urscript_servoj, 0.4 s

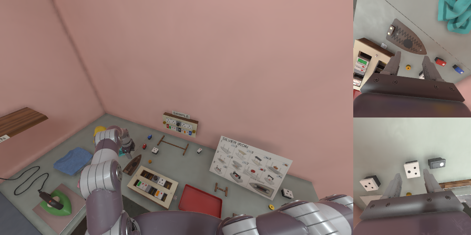R joints 78 70 19 49 0 42 -147, 166 -697 75, 0 0 -100, -93 37 0, 58. L joints 20 55 26 55 1 42 -108, 537 358 132, 1 0 -100, 100 3 1, 58. Torso joints 827. Base. Camera 28 0 914, 77 2 -64, 2 -100 0
servoj([1.3677, 1.2168, 0.3273, 0.8534, 0.0016, 0.7399, -2.5592]) # right
rq_move(99) # right
servoj([0.3471, 0.9644, 0.4604, 0.9648, 0.0094, 0.7400, -1.8903]) # left
rq_move(98) # left
set_torso([0.827])
set_base([0.000, 0.000, 0.0000])

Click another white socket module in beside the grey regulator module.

servoj([1.3676, 1.2373, 0.3273, 0.8419, 0.0001, 0.7273, -2.5575]) # right
servoj([0.3459, 0.9634, 0.4608, 0.9655, 0.0086, 0.7398, -1.8886]) # left
set_base([0.000, 0.000, -0.0001])
